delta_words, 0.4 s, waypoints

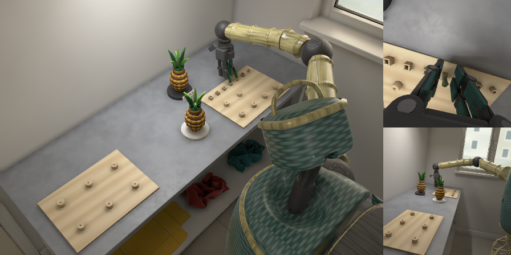R 164 1145 1451, 9 99 -11, 69 1 72, 26. Base. Camera 1997, 0 73 68, 100 1 0

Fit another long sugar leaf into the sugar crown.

R right 0 tipaway 0 close 19 B500500500
